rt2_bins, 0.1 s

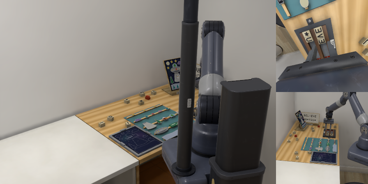R 547 -183 70, -1 3 -100, 89 45 0, 37. Base. Camera -1013 522 844, 90 -19 -39, -21 -98 -1

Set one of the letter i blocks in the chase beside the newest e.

0 128 128 130 128 128 128 169 128 128 128
